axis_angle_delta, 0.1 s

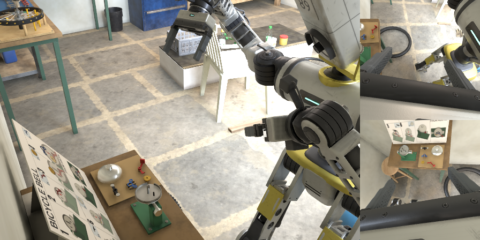R 292 -353 1213, 65 20 -73, 22 -97 -8, 110. L 316 34 1169, -34 -73 -60, -91 42 0, 110. Camera 851 434 1621, -48 -68 -56, -81 58 -1

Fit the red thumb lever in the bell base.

right position: 2.9 1.1 -0.7; rotation: -0.43 -0.06 0.90 8.9
left position: 0.0 0.0 0.0
